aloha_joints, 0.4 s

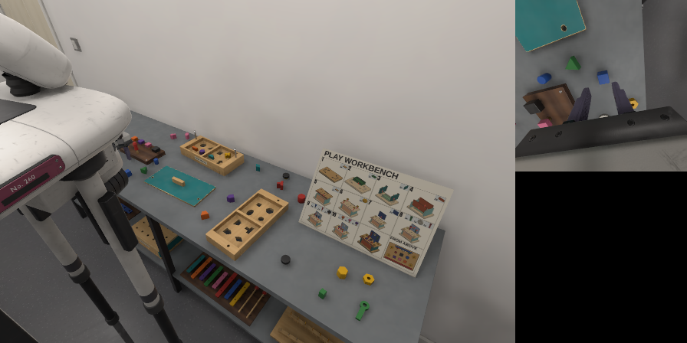R joints -97 93 93 109 88 86 95, 591 320 912, 1 0 -100, -96 29 0, 39. Torso joints 655. Base. Camera -196 -659 1651, 74 29 -61, 35 -94 -3
[-1.693, 1.632, 1.615, 1.909, 1.531, 1.504, 1.650, 0.35, 0.655, 0.000, 0.000, 0.000]

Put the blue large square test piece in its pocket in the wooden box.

[-1.697, 1.567, 1.715, 1.900, 1.625, 1.433, 1.656, 0.35, 0.655, 0.000, 0.000, 0.000]
